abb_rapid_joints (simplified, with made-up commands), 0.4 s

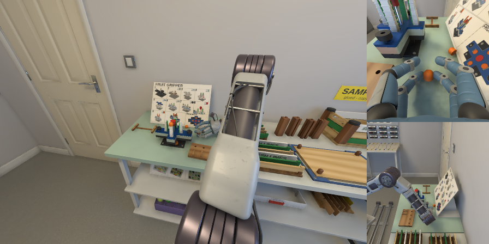R joints 77 51 94 61 78 -56, 637 -477 33, 77 45 -44, 50 -86 0, 29, tips 18 -23 147, 18 23 146, -18 18 149, -18 -15 148. Torso joints 315. Base. Head -52 31. Camera 295 119 511, 52 -68 -51, -79 -61 0
MoveAbsJ [77.3,51.3,93.8,60.9,77.8,-56.2], v10, fine, tool0;
g_MoveTo 29.1;
Set_thumb [18.4,-22.5,146.8];
Set_index [18.4,22.6,146.3];
Set_middle [-18.4,17.6,148.5];
Set_ring [-18.4,-15.3,148.0];
Set_torso [315.5];
Set_base [0.0,0.0,0.0];
Set_head [-52.4,31.0];

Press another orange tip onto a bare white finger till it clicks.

MoveAbsJ [77.4,51.8,93.9,61.1,77.5,-57.0], v20, fine, tool0;
g_MoveTo 29.5;
Set_thumb [18.4,-22.7,146.9];
Set_index [18.4,22.9,146.4];
Set_middle [-18.4,17.3,147.8];
Set_ring [-18.4,-15.0,147.2];
